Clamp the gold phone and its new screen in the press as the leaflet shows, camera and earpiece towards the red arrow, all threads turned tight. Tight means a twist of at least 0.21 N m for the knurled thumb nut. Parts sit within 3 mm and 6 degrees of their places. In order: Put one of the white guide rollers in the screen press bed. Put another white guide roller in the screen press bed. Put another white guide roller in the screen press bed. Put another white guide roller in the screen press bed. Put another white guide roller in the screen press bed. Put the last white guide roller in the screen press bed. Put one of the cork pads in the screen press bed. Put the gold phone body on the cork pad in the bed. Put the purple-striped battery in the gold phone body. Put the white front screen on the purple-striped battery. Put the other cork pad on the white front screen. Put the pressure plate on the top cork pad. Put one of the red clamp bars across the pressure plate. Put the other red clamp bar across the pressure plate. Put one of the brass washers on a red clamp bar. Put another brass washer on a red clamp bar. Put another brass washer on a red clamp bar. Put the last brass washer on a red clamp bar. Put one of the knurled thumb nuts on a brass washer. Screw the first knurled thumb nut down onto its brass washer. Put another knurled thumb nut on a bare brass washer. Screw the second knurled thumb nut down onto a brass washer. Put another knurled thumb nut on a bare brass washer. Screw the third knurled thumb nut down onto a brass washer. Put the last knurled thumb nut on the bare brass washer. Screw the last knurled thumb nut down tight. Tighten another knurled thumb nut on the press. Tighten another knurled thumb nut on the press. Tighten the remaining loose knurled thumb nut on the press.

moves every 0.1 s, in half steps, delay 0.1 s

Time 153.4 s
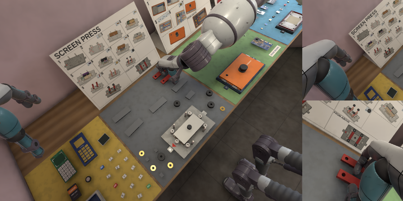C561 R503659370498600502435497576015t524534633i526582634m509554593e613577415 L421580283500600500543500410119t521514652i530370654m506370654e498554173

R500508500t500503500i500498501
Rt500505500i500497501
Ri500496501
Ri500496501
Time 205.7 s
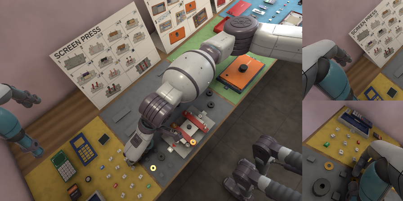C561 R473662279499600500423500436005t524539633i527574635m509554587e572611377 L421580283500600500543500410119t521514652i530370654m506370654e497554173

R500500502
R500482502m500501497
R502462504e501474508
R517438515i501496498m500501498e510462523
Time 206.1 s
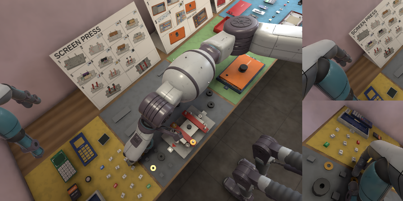C561 R473661279500600500423500436005t524539633i527575636m509554582e572611377 L421580283500600500543500410119t521514652i530370654m506370654e497554173

R539430531500498500500t501503499i501497499m500501500e526442546
R566442553m500500502e548450568
R586460569500496500500e567472581
R597478579e581490588
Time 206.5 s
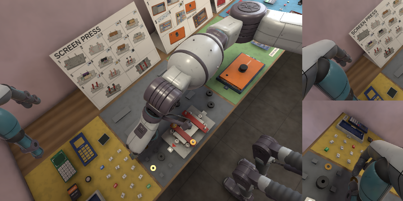C561 R480648285499600501423499436005t524539633i527575636m509555582e577601386 L421580283500600500543500410119t521514652i530370654m506370654e497554172

R599484578498496496500t500504499i500496498e587494583
R598488576m500500499e590498577
R596488577500496496500e594496573
R594494573m500500498e593498565
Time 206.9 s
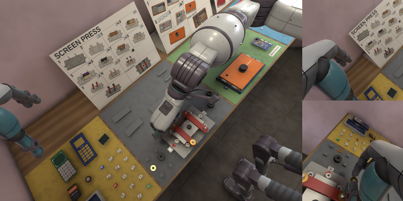C561 R501644301498600500425499434005t524539634i527574636m509555583e596599404 L421580283500600500543500410119t521514652i530370654m506370654e497554172

R584498568e589500555
R558510548500498496500
R534520527
R513516511
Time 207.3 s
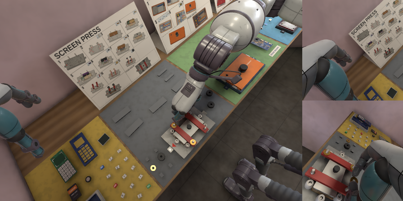C561 R518644314499600500426499433005t524539634i527574636m509555581e615601416 L421580283500600500543500410119t521514652i530370654m506370654e497554172

R502506504502498498500t501503498m500500501
Ri501497499m500500502
Rm500500503
Rt500503499
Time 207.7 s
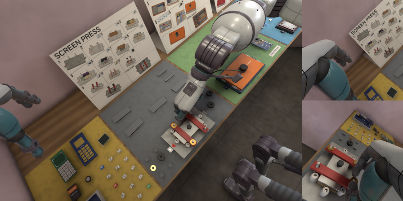C561 R519645315500600500427500432005t524539633i527574636m509555582e615601416 L421580283500600500543500410119t521514652i530370654m506370654e497554172

R502502500496500502500m500500502
R502506500494500504500
R502510500496500504500
R500510500
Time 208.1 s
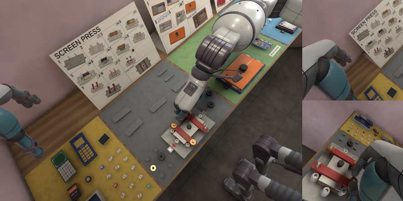C561 R519646315499600498427498432005t524539634i527574636m509555585e617602417 L421580283500600500543500410119t521514652i530370654m506370654e497554172

R500512500
R500512500
R502514500
R502510500
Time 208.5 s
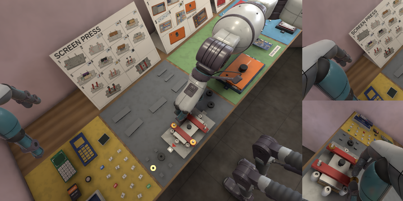C561 R519648315498600498427497432005t524540633i527574636m509555585e617604417 L421580283500600500543500410119t521514652i530370654m506370654e497554172

R500498500
hold
Rt501503499
hold
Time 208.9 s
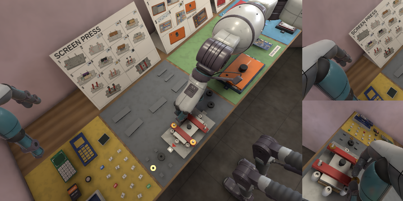C561 R520648315498600498427497432004t524540633i527573635m509555585e617605417 L421580283500600500543500410119t521514652i530370654m506370654e497554172

Ri500498499
hold
hold
R498496502498500494500
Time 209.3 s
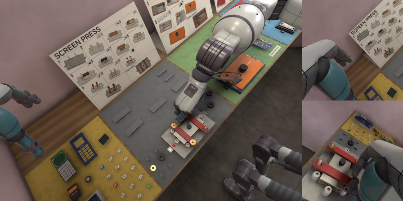C561 R520648315498600498427497432003t525541633i527573635m509555585e617605417 L421580283500600500543500410119t521514652i530370654m506370654e497554172

R498494502495500490500
R498492502493502487500
R500502500500500502500
R500504500502500506500
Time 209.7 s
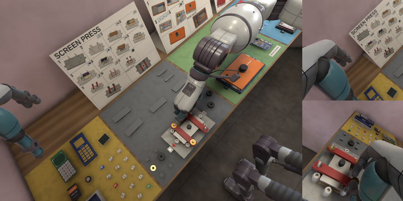C561 R520647315504600495426499432003t525541633i527573635m509555585e616604416 L421580283500600500543500410119t521514652i530370654m506370654e497554172

hold
R498500502500500500500
hold
hold
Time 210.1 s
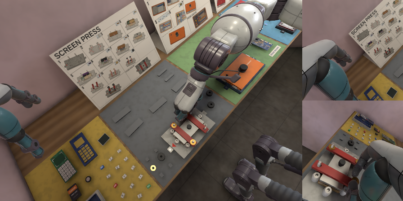C561 R520648315501600496427498432003t525541633i527573635m509555585e617605416 L421580283500600500543500410119t521514652i530370654m506370654e497554172

Ri500497499
R498496500504500500500m500500499
R498496500506500502500m500500498
R498500500i501496498m500500497
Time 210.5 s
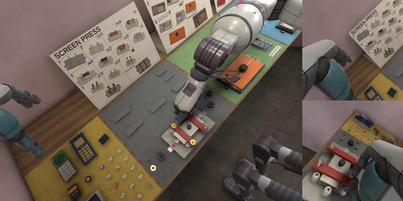C561 R520648315501600497427499432003t525541633i527573635m509555585e616604416 L421580283500600500543500410119t521514652i530370654m506370654e497554172

R500508500502500502500i500497498
R498514500i500498499
R500500502500500500500
Ri500498499
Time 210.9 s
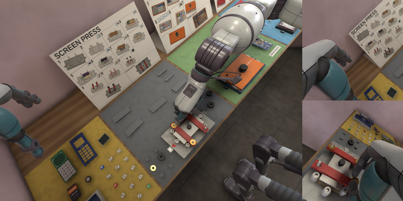C561 R519648315500600500427499432003t525540633i527572634m509555582e616604416 L421580283500600500543500410119t521514652i530370654m506370654e497554173

hold
Rt499503499
hold
R498500500
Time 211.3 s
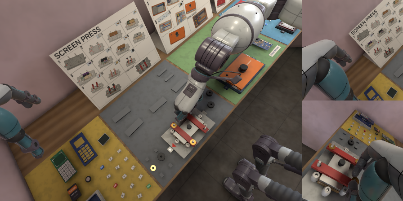C561 R519647315500600499427499432003t525541633i527573635m509555582e616604416 L421580283500600500543500410119t521514652i530370654m506370654e497554172

R498498500502500500500i501497499
R498496500506500498500
R498496500510500497500
R498502498i500497499
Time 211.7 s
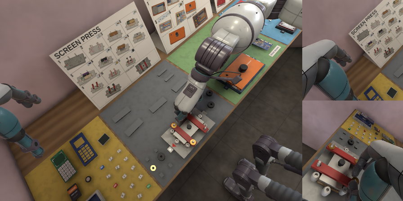C561 R519647315501600502427502432003t524541633i527573635m509555582e614601415 L421580283500600500543500410119t521514652i530370654m506370654e497554173

R500508498t500502499i500498499m500500501
R500512500m500500502
R500500500
Ri500499500m500500502
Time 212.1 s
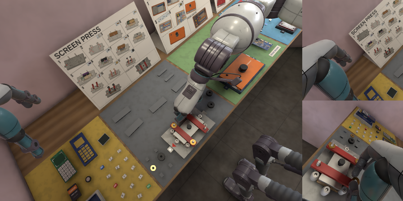C561 R519647315501600504427504432002t524541633i527572634m509555583e613601415 L421580283500600500543500410119t521514652i530370654m506370654e497554172

hold
Rt500501500i500499500
Rm500500501
hold
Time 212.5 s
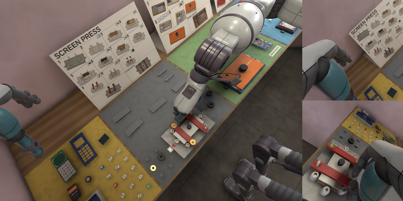C561 R519647315501600504427504432000t524543632i527571634m509555584e613601415 L421580283500600500543500410119t521514652i530370654m506370654e497554172

Rt500501500i500499500
Rt500501501i500501502m500500508
R500490500500502500500t500497501i499506501m500500503
R500472500500506500500t500493501i499510501m500500506
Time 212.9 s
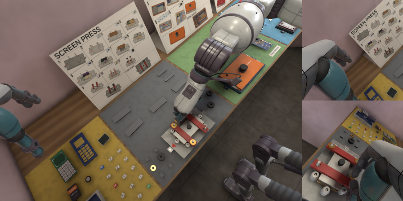C561 R519647315501600504427504432000t524544633i527570635m509554587e613601415 L421580283500600500543500410119t521514652i530370654m506370654e497554172

R500466500500522502500t500489501i498511500
R498476500500546504500t500489501i498511500
R494488502500566506500t500489501i499511500
R488492503501576508500t500489502i499511502
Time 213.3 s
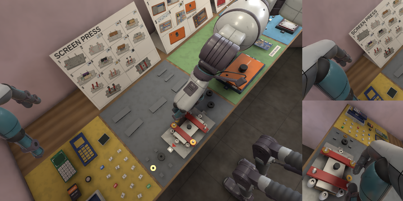C561 R519642315501600504416503446015t524533634i526583635m509554593e613598415 L421580283500600500543500410119t521514652i530370654m506370654e497554172

R482494503501582510500t499489507i498511507e462486479
R476494504501582510500t497489512i497507510e447486470
R470494506501582510500t497491514i497510516e435490459
R466498507503582508500t501491511i499505511e421496446
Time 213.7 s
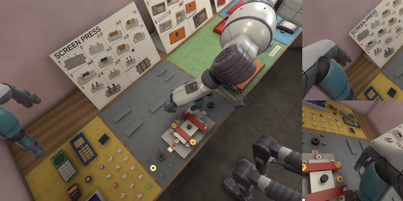C561 R515640316497600503400497500037t523519642i523597643m509554593e607595412 L421580283500600500543500410119t521514652i530370654m506370654e497554173

R461498509503580508500i500503506e419496440
R456500507503576508500i500502501e421474438
R462500507504564506500t501500501e429442439
R472500506504548504500t501499500e448430452
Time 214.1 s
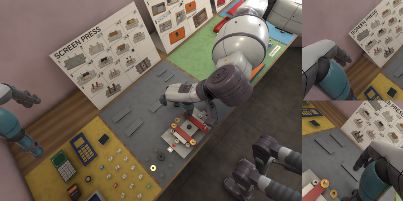C561 R507640318494600505416492554049t524510653i522604654m509554593e591594401 L421580283500600500543500410119t521514652i530370654m506370654e497554173

R484500505504528502500t498499500e472448472
R494498502502512502500t497500500e487474485
hold
R500500502
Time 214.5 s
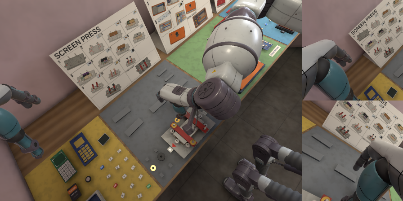C561 R503640319493599508432490572050t522510653i521605654m509554593e584584394 L421580283500600500543500410119t521514652i530370654m506370654e497554173

hold
hold
hold
R500506500
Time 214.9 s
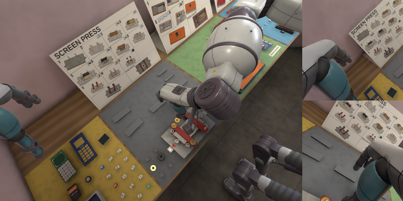C561 R503640319493599508432489572049t521510653i521605654m509554593e584584394 L421580283500600500543500410119t521514652i530370654m506370654e497554172

R500510500
R500512498
R500512498
R500512500
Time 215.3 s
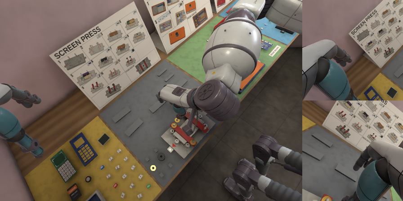C561 R503641319493599508432489572049t521510653i521605654m509554593e584585394 L421580283500600500543500410119t521514652i530370654m506370654e497554172

R500512500
R500512500
R500512500
R500512500
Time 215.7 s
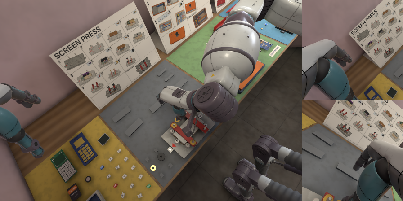C561 R503644319493599508432489572049t521510653i521605654m509554593e584586394 L421580283500600500543500410119t521514652i530370654m506370654e497554172

R500512500
R500512500
R500512500
R500512500
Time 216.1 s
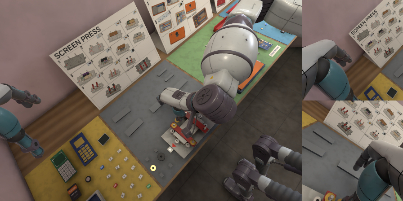C561 R503647319493599508432489572049t521510653i521605654m509554593e584588394 L421580283500600500543500410119t521514652i530370654m506370654e497554172

R500512500e500498500
R500512500
R500510500
R500512500
